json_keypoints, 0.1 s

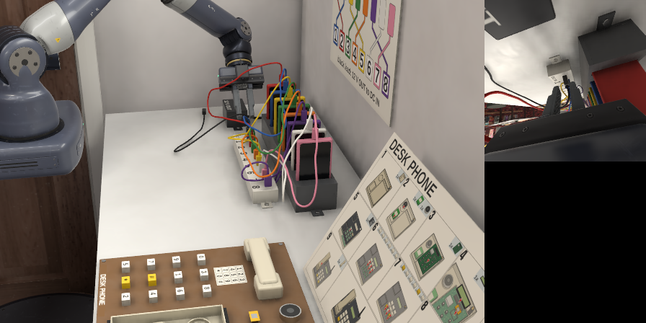R 577 79 880, -1 -70 -71, 100 -1 0, 20. Base. Camera 312 -1496 1535, 14 88 -44, 99 -17 -1
{"arm": {"points": [577.5, 163.4, 965.6, 556.9, 79.5, 880.1, 596.8, 79.0, 880.2]}, "base": [0.0, 0.0, 0.000]}

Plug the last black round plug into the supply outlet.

{"arm": {"points": [575.5, 190.7, 1000.1, 553.9, 117.0, 905.8, 593.8, 116.0, 905.9]}}
